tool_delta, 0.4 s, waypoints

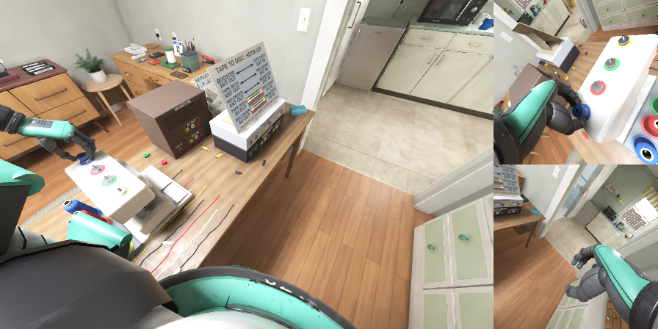R 475 100 62, 5 99 13, 33 -14 93, 44, tips 16 17 125, 24 76 125, 6 76 125, -10 40 66, -21 39 59. L -540 381 361, -1 100 0, -90 -1 -44, 29, tips 17 -24 124, 24 -67 125, 6 -69 126, -10 -43 56, -22 -42 51. Base. Head 20 48. Camera 644, -1 77 64, 100 2 0

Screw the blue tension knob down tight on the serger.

R500500500500500500501t500500500i500500500m500500500r500500499l500500500 L500499500500501432501t499500500i500498501m500501500r500502505l500502505 B500500500
